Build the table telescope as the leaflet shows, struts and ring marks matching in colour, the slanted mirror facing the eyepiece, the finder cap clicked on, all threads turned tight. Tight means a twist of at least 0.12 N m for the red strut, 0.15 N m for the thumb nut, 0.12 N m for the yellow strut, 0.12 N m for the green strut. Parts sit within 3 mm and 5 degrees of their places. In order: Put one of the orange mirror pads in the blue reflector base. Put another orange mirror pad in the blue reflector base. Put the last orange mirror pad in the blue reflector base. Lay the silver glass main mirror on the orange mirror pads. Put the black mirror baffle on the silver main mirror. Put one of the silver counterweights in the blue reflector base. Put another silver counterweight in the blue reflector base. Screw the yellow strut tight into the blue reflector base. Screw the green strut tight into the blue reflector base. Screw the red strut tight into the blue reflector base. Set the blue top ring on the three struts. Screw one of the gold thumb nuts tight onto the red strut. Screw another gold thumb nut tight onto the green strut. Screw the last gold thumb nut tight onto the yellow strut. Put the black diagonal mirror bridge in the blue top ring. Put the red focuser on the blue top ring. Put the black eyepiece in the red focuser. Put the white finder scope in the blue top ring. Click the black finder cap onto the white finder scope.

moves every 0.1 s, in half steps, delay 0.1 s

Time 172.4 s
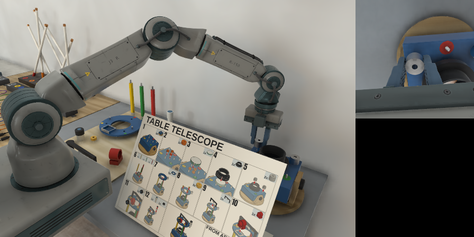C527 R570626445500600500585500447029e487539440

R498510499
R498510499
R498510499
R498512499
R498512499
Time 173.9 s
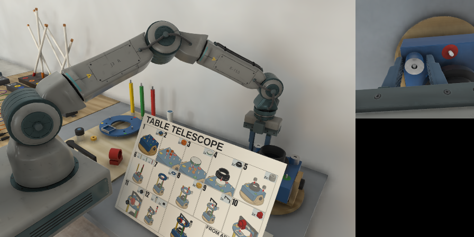C527 R570632445500600500585500447039e488541440

R495446503
R470440525
R442452550500498500500
R425464570500496500500e432450544
R418472575500494500500
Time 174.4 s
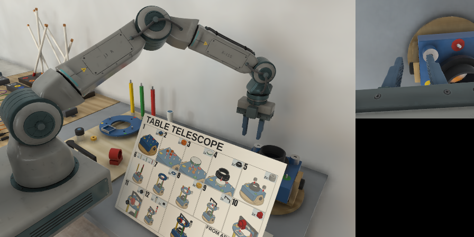C527 R562620452501600501585500448039e481532443

R418478575500494500500
R417478576500494500500
R415480575499492502500
R414482576499492502500e431474530
R415482575500494500500e434478530
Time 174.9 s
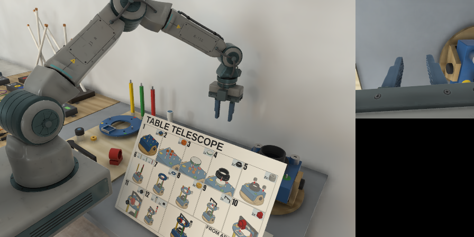C527 R540614472501600501588500453039e463521452

R417482576500494500500
R417482576500494500500
R417484576499494502500
R415484575499494502500
R417486576500492500500e442492518
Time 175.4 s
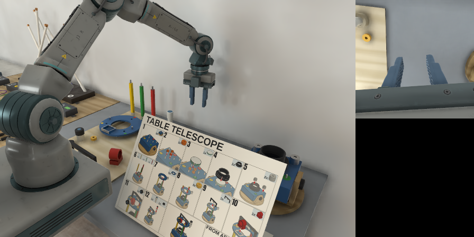C527 R518610492500600500591500458039e446515458

R416486578502492501500e442496518
R416486578502494501500
R415486575500494500500
R415486575500494500500
R416486578500492500500
